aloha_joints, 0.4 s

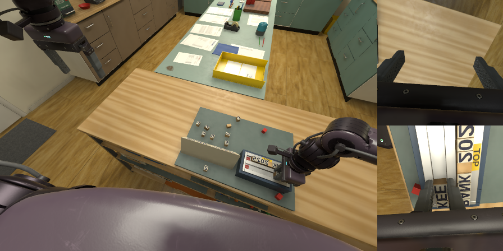R joints 108 74 -128 128 -70 -9 -118, 335 -297 98, 0 -1 -100, 98 -18 0, 21. L joints -10 140 13 100 -77 47 116, 433 397 397, 0 0 -100, 0 100 0, 110. Torso joints 822. Base. Camera 125 13 661, 55 10 -83, 19 -98 0
[-0.168, 2.437, 0.223, 1.749, -1.339, 0.827, 2.030, 1.00, 1.881, 1.289, -2.238, 2.236, -1.227, -0.163, -2.068, 0.19, 0.822, 0.000, 0.000, 0.000]

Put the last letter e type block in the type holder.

[-0.167, 2.436, 0.223, 1.749, -1.339, 0.826, 2.030, 1.00, 1.864, 1.297, -2.247, 2.222, -1.207, -0.177, -2.093, 0.11, 0.822, 0.000, 0.000, 0.000]
